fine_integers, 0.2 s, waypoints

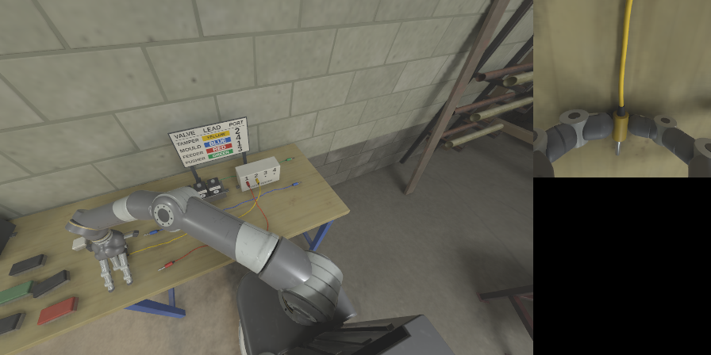R 469 636 3, -7 12 -99, -99 -9 6, 13, tips 0 -21 156, 30 124 157, 0 15 160, -30 124 157. Base. Camera 13 129 834, 62 -23 -75, -34 -94 0
46870,63607,297,-22787,20996,2063,1301,0,-2104,15599,3034,12426,15689,0,1527,15967,-3034,12431,15685,0,0,0

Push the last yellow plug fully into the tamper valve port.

46558,63502,-413,-22864,21066,2159,612,0,-1786,15564,3034,12230,15885,0,703,15578,-3034,12234,15881,5,0,2
